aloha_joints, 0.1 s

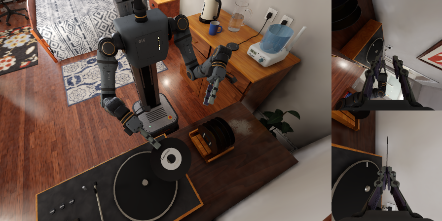R joints 23 23 115 42 -69 -88, 641 -204 294, 84 39 -39, 42 0 91, 1. L joints 34 6 117 48 -89 -88, 590 79 361, 63 -68 -37, 50 -1 87, 32. Torso joints 629. Camera 861 -251 890, -50 22 -84, 45 89 -3
[0.586, 0.101, 2.047, 0.834, -1.553, -1.535, 0.30, 0.408, 0.406, 2.002, 0.736, -1.204, -1.537, 0.01, 0.629]

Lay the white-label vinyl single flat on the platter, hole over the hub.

[0.586, 0.100, 2.047, 0.833, -1.553, -1.535, 0.30, 0.272, 0.552, 1.996, 0.616, -0.999, -1.457, 0.00, 0.629]
